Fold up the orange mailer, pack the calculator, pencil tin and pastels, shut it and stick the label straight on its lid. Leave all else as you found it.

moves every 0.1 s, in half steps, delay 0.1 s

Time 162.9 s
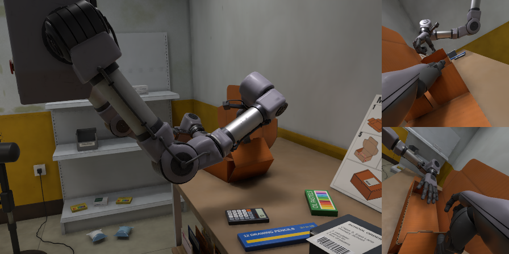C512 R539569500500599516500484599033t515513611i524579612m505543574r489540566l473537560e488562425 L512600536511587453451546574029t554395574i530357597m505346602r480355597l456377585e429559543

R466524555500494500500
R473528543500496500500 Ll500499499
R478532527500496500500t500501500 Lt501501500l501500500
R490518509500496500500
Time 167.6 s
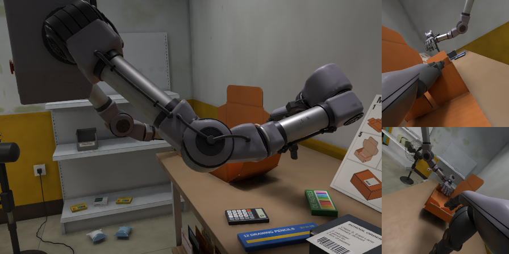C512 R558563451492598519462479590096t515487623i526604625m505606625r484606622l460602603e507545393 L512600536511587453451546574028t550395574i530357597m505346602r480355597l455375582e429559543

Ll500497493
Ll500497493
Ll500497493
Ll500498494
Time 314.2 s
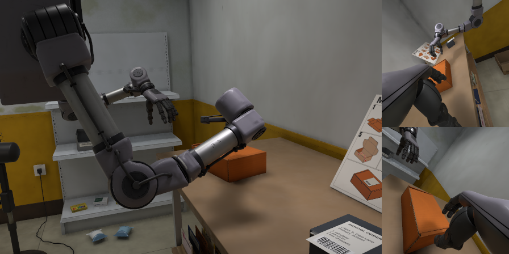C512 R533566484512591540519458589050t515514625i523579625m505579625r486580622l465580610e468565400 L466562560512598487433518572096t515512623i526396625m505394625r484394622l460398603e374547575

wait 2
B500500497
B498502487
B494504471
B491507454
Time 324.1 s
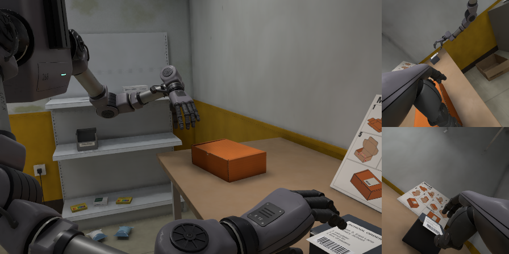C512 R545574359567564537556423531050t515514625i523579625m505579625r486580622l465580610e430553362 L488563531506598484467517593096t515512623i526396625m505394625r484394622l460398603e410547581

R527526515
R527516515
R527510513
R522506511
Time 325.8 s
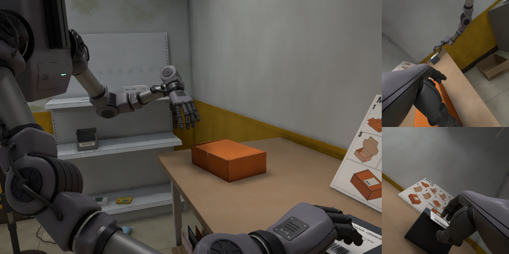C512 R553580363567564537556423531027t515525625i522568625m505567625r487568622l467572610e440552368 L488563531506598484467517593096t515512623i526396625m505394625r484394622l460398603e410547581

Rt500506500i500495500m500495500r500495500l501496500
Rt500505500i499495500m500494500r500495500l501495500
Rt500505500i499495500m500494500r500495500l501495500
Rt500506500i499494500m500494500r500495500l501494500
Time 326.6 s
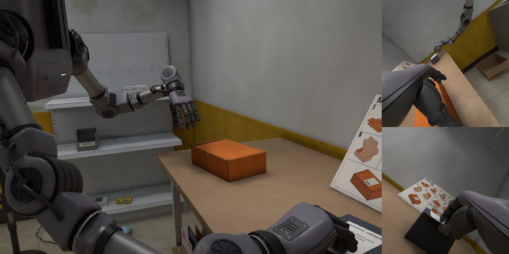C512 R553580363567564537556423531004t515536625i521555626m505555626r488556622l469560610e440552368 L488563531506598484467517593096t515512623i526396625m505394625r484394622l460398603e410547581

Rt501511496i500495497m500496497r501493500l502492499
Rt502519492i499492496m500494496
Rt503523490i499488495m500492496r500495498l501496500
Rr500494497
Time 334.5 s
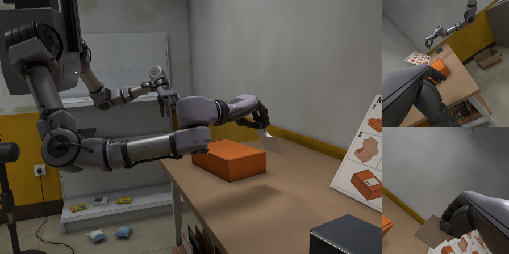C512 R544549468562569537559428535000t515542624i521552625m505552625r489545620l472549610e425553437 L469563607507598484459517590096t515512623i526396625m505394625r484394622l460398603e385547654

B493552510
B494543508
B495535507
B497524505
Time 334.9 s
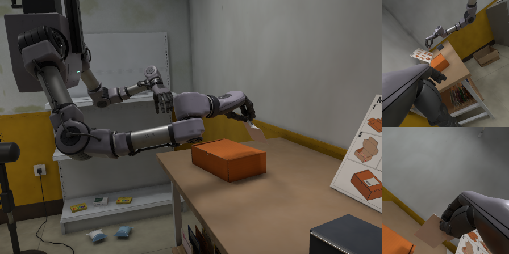C512 R541549491561569538558428536000t515542624i521552625m505552625r489545620l472549610e423553454 L462563628508598484457517589096t515512623i526396625m505394625r484394622l460398603e378547669

B498514503
hold
hold
hold
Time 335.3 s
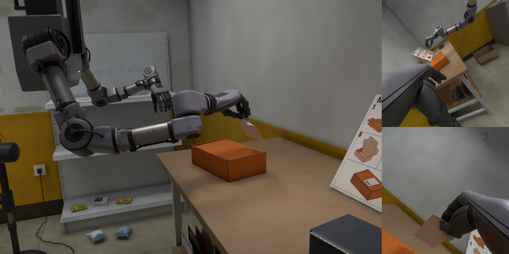C512 R540549499561569539558427537000t515542624i521552625m505552625r489545620l472549610e422553461 L459563636508598484456518588096t515512623i526396625m505394625r484394622l460398603e375547676

hold
hold
hold
hold
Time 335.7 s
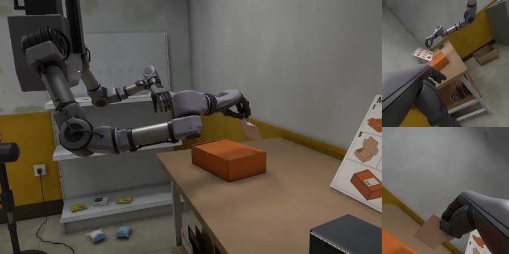C512 R540549499561569539558427537000t515542624i521552625m505552625r489545620l472549610e422553461 L459563635508598484456517588096t515512623i526396625m505394625r484394622l460398603e375547676

hold
hold
hold
R481508535499504502500
R461516569495506505500
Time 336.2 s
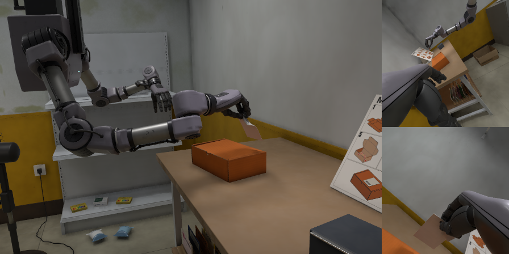C512 R540549499561569539558428537000t515542624i521552625m505552625r489545620l472549610e421554462 L459563635508598484456517588096t515512623i526396625m505394625r484394622l460398603e375547676

R457516576496506507500
R470510556497506505500t502514495i499487494r500501500
R481506536499504502500
R486504525499502502500
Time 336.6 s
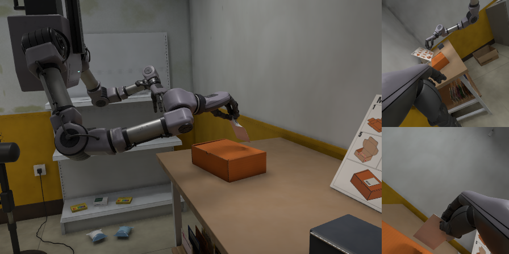C512 R532552513560572533563431536000t515542624i521552625m505552625r489546620l472549610e416558465 L459563636508598485456517588096t515512623i526396625m505394625r484394622l460398603e375547676

hold
R497500503
hold
R500500500
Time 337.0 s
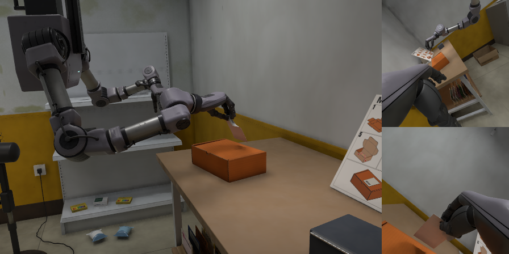C512 R530553515560573533564432536000t515542624i521552625m505552625r489546620l472549610e416559465 L459563635508598484456517588096t515512623i526396625m505394625r484394622l460398603e375547676

hold
hold
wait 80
R501510504
R503522510500502500500
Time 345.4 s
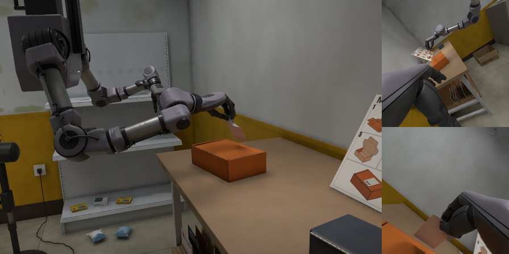C512 R530553515560573533564432536000t515542624i521552625m505552625r489546620l472549610e416559465 L459563635508598484456517588096t515512623i526396625m505394625r484394622l460398603e375547676

R500528508
R499526502
R490522494499500502500
R483520490499500504500
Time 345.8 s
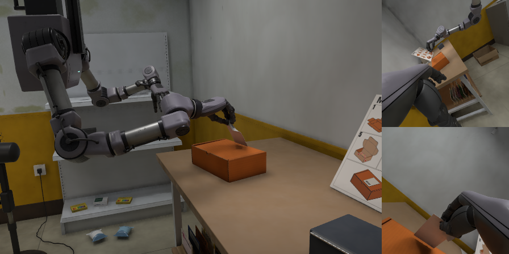C512 R530558516560573532564432535000t515542624i521552625m505552625r489546620l472549610e414561468 L459563636508598485456517588096t515512623i526396625m505394625r484394622l460398603e375547676

R480520487497500505500
R480522487497500505500
R481522491497500505500
R483524492497500505500t503514494i499486493m500492495
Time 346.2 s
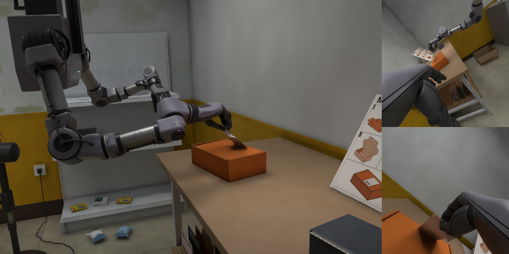C512 R526563514557576531566435537000t515542624i521552625m505552625r489546620l472549610e409561464 L459563635508598484456518588096t515512623i526396625m505394625r484394622l460398603e375547676

R485524492497500505500
R487526491497500505500
R487526491497500505500
R490528493497500505500
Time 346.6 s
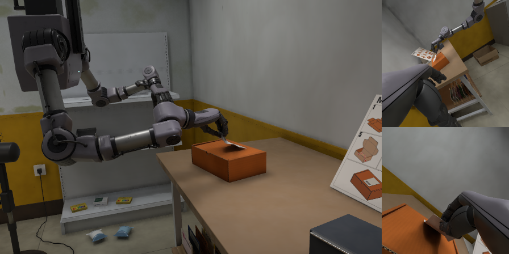C512 R523568512555578529569438538000t515541623i521551624m505552625r489546620l472549610e406561463 L459563635508598484456517588096t515512623i526396625m505394625r484394622l460398603e375547676

R490530494497500505500
R493528498498498507500t502511496i499490495m500495497
R500518500492492515500t501504499i500497499m500498499
R504508501486486525500t500499500i500501500m500501500
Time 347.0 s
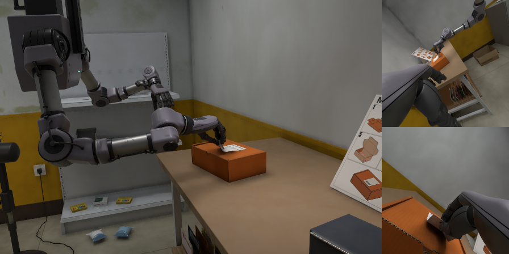C512 R521574511551581528571442540000t515542623i521552625m505552625r489546620l472549610e407560463 L459563635508598484456517588096t515512623i526396625m505394625r484394622l460398603e375547676

R506506500481482530500r500501500l500501500
R505506503480480531500t500497500i500499499l500502500
R505504505479480529500i500499499m500500499r500502500
R506506507479482529500t500494501i500501499m500503500r500504500l499504500
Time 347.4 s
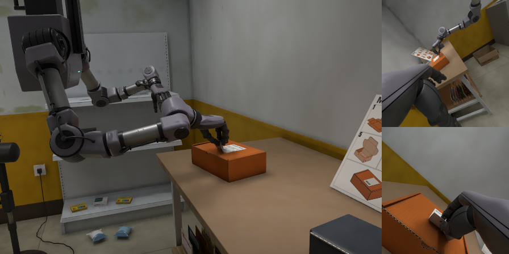C512 R522574511530593522574462556000t515542623i521555625m505554625r489547620l471550610e418557464 L459563635508598485456517588096t515512623i526396625m505394625r484394622l460398603e375547676

R507506509477480529500t500489502i501506500m500509500r499508500l498508500
R505506511477480527500t500482502i501511500m500512501r499512501l497512501
R505508511474480526500t500476502i501514500m500512500r499516501l497513500
R503510512474482526500t501474501i501510500m500508500r499511501
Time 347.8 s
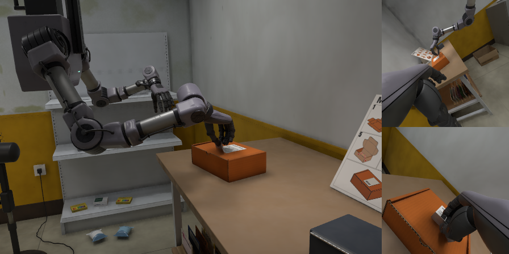C512 R523575512510599509570487570014t515535623i522564625m505564625r488558621l469561610e431553472 L460563635508598485456517588096t515512623i526396625m505394625r484394622l460398603e375547676

R504506513475482524500t500491500i500504500r499510501l499506499
R506504513473480522500t500503500l499506500
R505506511472480520500t500507501i500500501
R505508509474482518500t500501501i500504501m500504501r500504500l499506500
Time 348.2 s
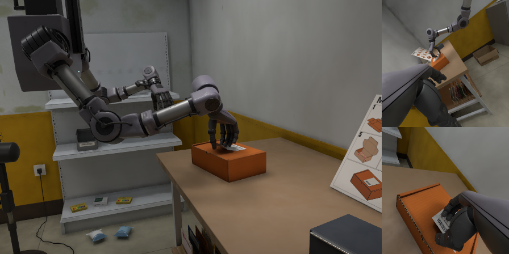C512 R523577514493599490560512579035t515520624i523570625m505570625r487570622l467570609e442549482 L459563635508598485456517588096t515512623i526396625m505394625r484394622l460398603e375547676

R509506502479486514500t500495500i501507500m500508500r499507500l498507500
R512504492488490508500t500491500i501512500m500510500r499510500l498509500
R507504490t500490500i501516500m500513500r499511500l498510500
R499506490502498499500i501516500m500512500
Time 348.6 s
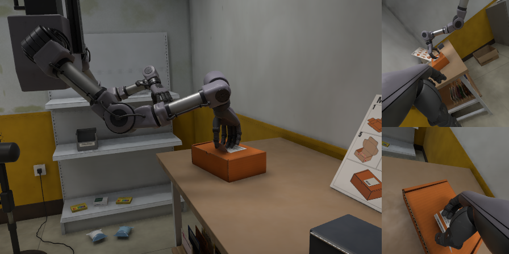C512 R525577514486596478551526582043t515516624i523574625m505576625r487577622l465578610e447545486 L459562636508598485456517588096t515512623i526396625m505394625r484394622l460398603e375547676

R495508491i501515500m500510501
R496508493503500497500i501514500m500508501r500501500
R496510495503502497500m500507501
R495510495504502499500i501511500
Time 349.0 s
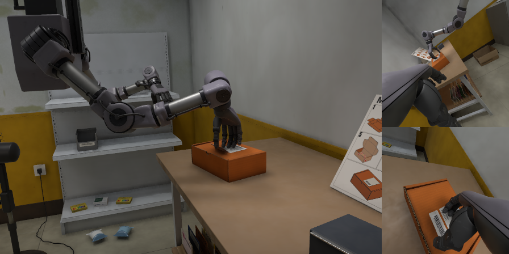C512 R524577512488597480550524583060t515510625i524584625m505585625r486585622l464585610e446546484 L459563635508598484456518588096t515512623i526396625m505394625r484394622l460398603e375547676

R494510493504500499500
R494510493m500503501
R492510494501502498500i501507500m500501501
R493510496502502499500i500505500
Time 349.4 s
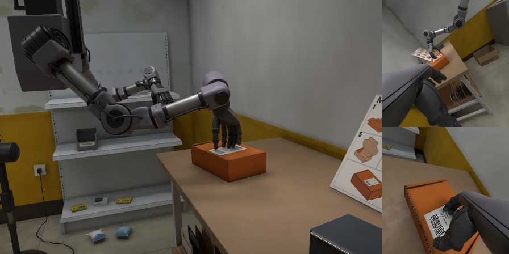C512 R524577511490598483550520584064t515509625i524589625m505589625r486585622l464585610e445546482 L459563635508598484456518588096t515512623i526396625m505394625r484394622l460398603e375547676

Ri500503500m500498501
R495510497501500502500i500501500m500497501
Ri500500499m500496501
Ri500499500m500496501
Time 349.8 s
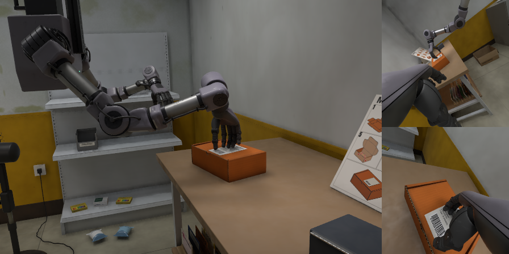C512 R524577511491598484551518584065t515509625i524590626m505589625r486585622l464585610e444547481 L459562636508598484456518588096t515512623i526396625m505394625r484394622l460398603e375547676

Ri500497500m500496501
Ri500495501m500496501
R497508497i500496500m500496500
Ri500497500
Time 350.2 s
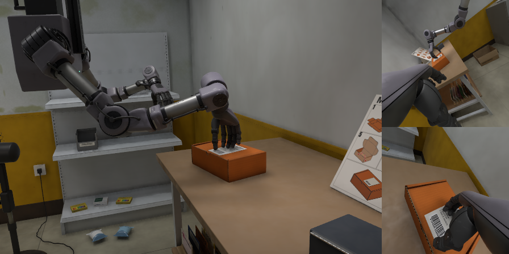C512 R523577511491598485551518584061t515509625i524586626m505585626r486585622l464585610e444547481 L459562636508598485456517588096t515512623i526396625m505394625r484394622l460398603e375547676

Rm500497500
hold
Ri500498500
Ri500497500m500502500
hold
hold
Ri500497500m500502500
hold
Rm500502500
Ri500497501m500503500
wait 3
Ri500498500
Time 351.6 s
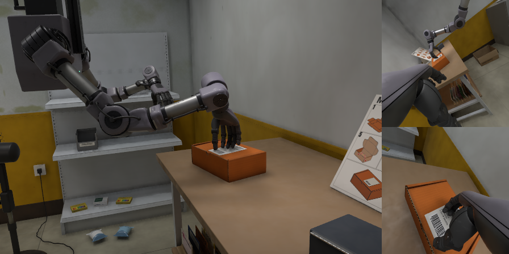C512 R523577511490598484551518584059t515509625i524582626m505585625r486585622l464585610e444547481 L459562636508598485456517588096t515512623i526396625m505394625r484394622l460398603e375547676

hold
hold
Rm500500501
hold
Ri500499500
hold
Ri500502500m500499501
hold
hold
hold
hold
hold
Ri500501499m500499500
hold
hold
Rm500499501
hold
Ri500500501
Rm500499501
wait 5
Ri500500499m500499500
hold
hold
hold
Ri500500501
hold
Rm500500501
hold
hold
Rm500501500
hold
hold
hold
hold
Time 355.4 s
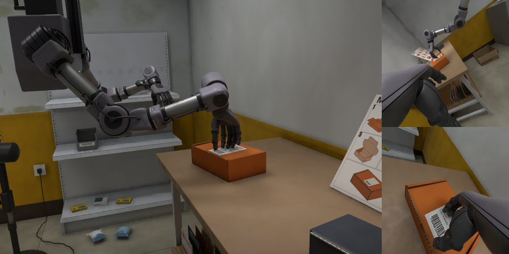C512 R523577510490598484551518584060t515509625i524584625m505584625r486585622l464585610e444547481 L459562635508598484456517588096t515512623i526396625m505394625r484394622l460398603e375547676

Rm500501500
Ri500500499
hold
hold
Rm500501501
R498506499
Ri500500501m500502501
hold
hold
hold
hold
hold
hold
hold
hold
hold
hold
hold
hold
hold
Rm500503501
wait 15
Ri500500499m500503500
hold
hold
R498494499m500503501
R498484501502500499500
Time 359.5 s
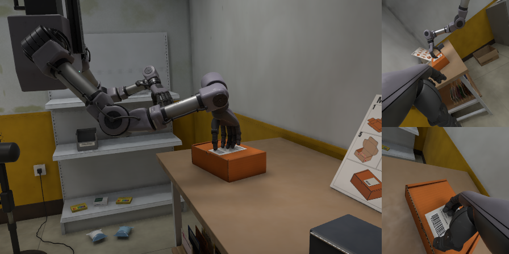C512 R523577510490598484551519584060t515509625i524584625m505585625r486585622l464585610e444547481 L459563635508598484456517588096t515512623i526396625m505394625r484394622l460398603e375547676

R507482510512500492500i500500501m500501501
R516490518523500485500m500498500
R519504515526502482500
R517516510523502485500m500498499
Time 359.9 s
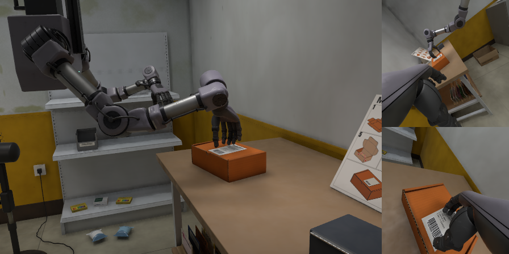C512 R525575513497600495551506586061t515509625i524585625m505586626r486585622l464585610e442547479 L459562635508598484456517588096t515512623i526396625m505394625r484394622l460398603e375547676

R509524504
R504524501505500496500
R501518502
R500510500500500500500
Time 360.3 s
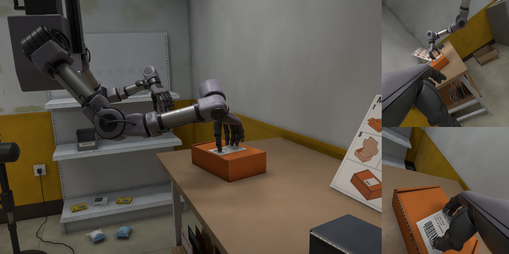C512 R528579514502600503552497585060t515509625i524584626m505585625r486585622l464585610e441549479 L459562636508598484456517588096t515512623i526396625m505394625r484394622l460398603e375547676

R498498501
R501488502499500502500
R512478507493500504500
R525474514488500508500
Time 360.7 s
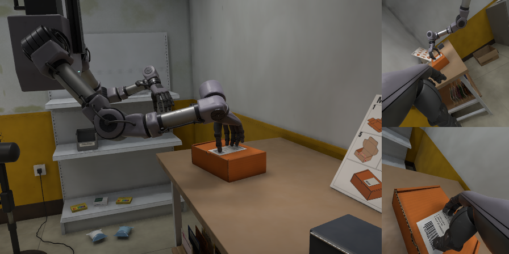C512 R528578515501600502552498585060t515509625i524584626m505585625r486585622l464585610e443547480 L459563635508598484456517588096t515512623i526396625m505394625r484394622l460398603e375547676

R528488517496500501500
R520510511509500493500
R507524502510500493500
R502524499
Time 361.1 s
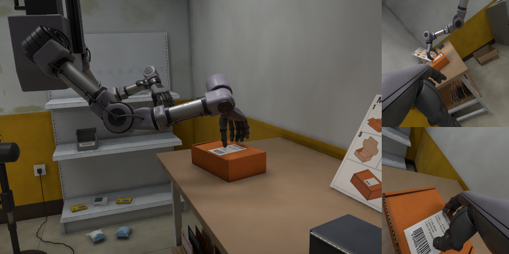C512 R532576517501600501552499585060t515509625i524584626m505585625r486585622l464585610e446545483 L459562636508598485456517588096t515512623i526396625m505394625r484394622l460398603e375547676

R502516501
R501512502
R498512501
hold
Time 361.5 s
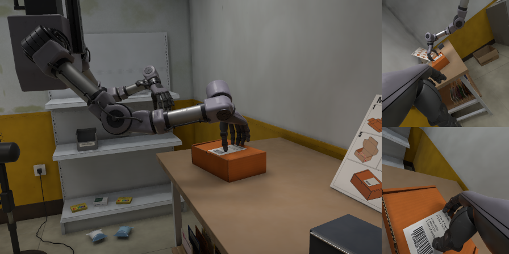C512 R533579517502600503552496585061t516508624i524584626m505585625r486585622l464585610e445546483 L459562635508598484456517588096t515512623i526396625m505394625r484394622l460398603e375547676

Rt499502500
hold
Rt498503500
hold
R498504499
R496488495499498502500m500500501
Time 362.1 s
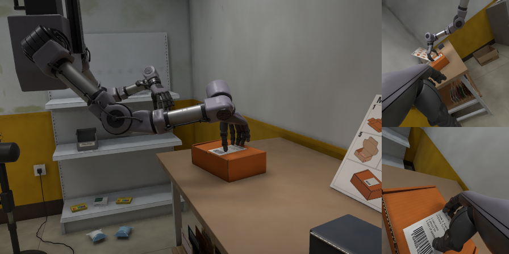C512 R533579517502600503552497585061t516508624i524584626m505585625r486585622l464585610e445546483 L459563635508598484456518588096t515512623i526396625m505394625r484394622l460398603e375547676

R493466483499494502500t498503500
R488444458498492501500t500501500
R479440431500490500500t501499500
R470450415502490499500
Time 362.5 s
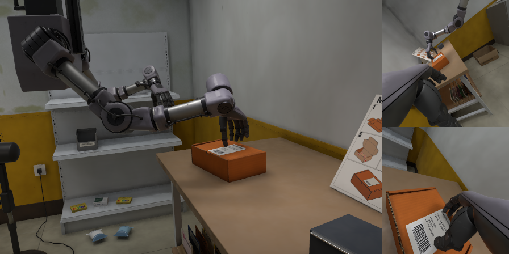C512 R531571511501600501548498587059t514511624i524584626m505585626r486585622l464585610e446543476 L459562636508598484456517588096t515512623i526396625m505394625r484394622l460398603e375547676

R465458404504490499500
R464464402504492499500
R467464403506492498500
R466466402506492498500
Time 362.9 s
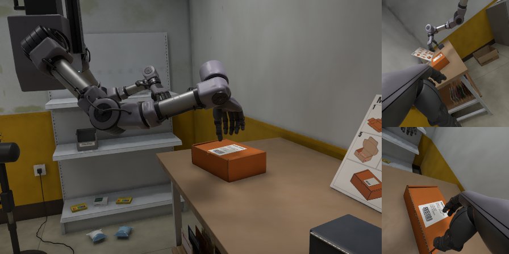C512 R524562492502600504542495590060t515510624i524584626m505585626r486585622l464585610e440538461 L459562635508598484456518588096t515512623i526396625m505394625r484394622l460398603e375547676

R470468407504492499500
R474472424502494499500
R480480445502496499500
R485486463502496501500
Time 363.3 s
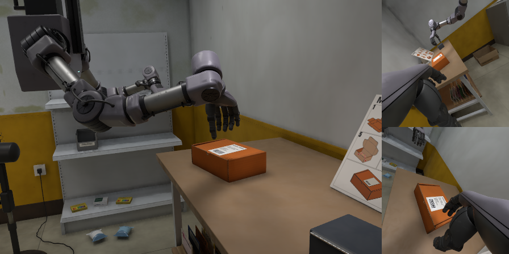C512 R518555474504600507538492592060t515510624i524584626m505585626r486585622l464585610e436533450 L459563635508598484456518588096t515512623i526396625m505394625r484394622l460398603e375547676

R491492476
hold
hold
hold
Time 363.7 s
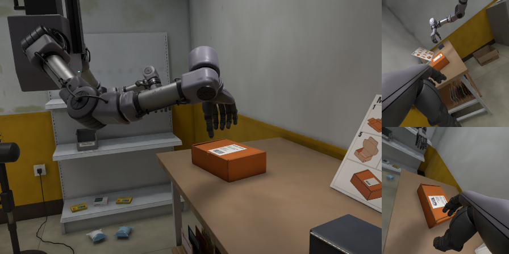C512 R516554470503600508536491593060t515510624i524584626m505585626r486585622l464585610e435531448 L459563635508598484456518588096t515512623i526396625m505394625r484394622l460398603e375547676

R500500500
hold
hold
hold
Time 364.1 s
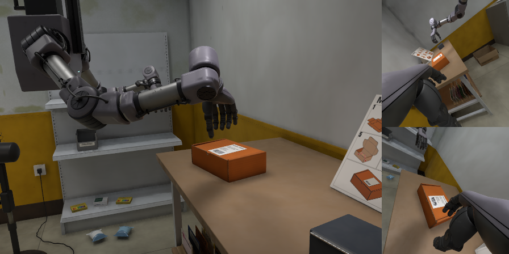C512 R516554470503600508536491593060t515510624i524584626m505585626r486585622l464585610e436531448 L459563635508598484456517588096t515512623i526396625m505394625r484394622l460398603e375547676

hold
hold
hold
